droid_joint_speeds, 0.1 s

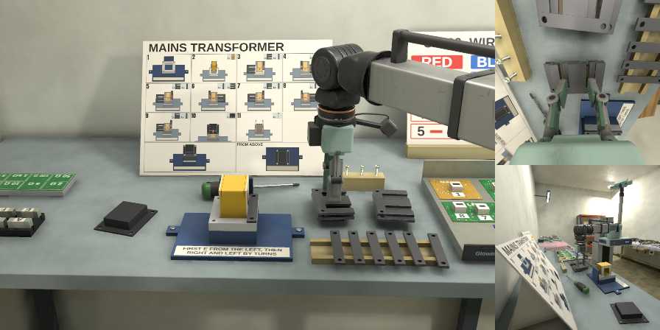R joints 55 89 138 138 0 -89 120, 469 -604 55, 0 0 -100, -7 100 0, 35. Torso joints 608. Base. Camera 566 285 505, 6 -91 -41, -100 -6 -2

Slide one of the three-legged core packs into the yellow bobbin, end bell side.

[-0.01, -0.02, -0.001, -0.001, 0.00, 0.02, 0.00, 0.63, 0.000, 0.000, 0.000, 0.00]
